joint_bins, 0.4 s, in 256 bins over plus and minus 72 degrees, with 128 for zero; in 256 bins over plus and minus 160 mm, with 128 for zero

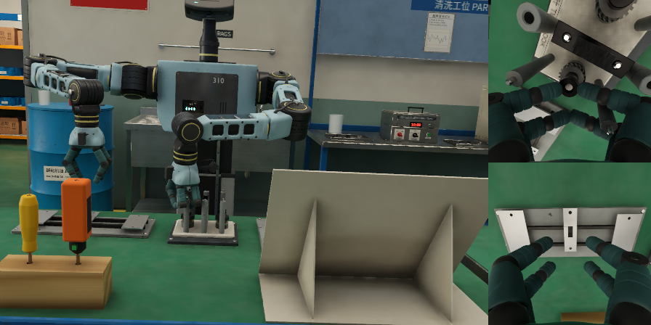R joints 109 76 -114 124 90 -82 -42, 389 -294 126, 0 0 -100, 0 100 0, 39, tips 18 -28 131, 19 27 131, -19 27 131, -19 -27 131. L joints 74 8 -86 78 -97 89 95, 434 -42 59, -15 -5 -99, 89 43 -16, 14, tips 19 15 108, 19 -15 108, -19 -6 109, -19 7 108. Torso joints 740. Base. Camera 1563 62 415, -98 4 -19, 4 100 5

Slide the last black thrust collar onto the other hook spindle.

128 128 128 128 128 128 128 90 128 128 128 128 128 128 128 128 128 128 128 128 128 128 128 128 128 128 128 23 128 128 128 128 128 128 128 128 128 128 128 128 128 128 128 128
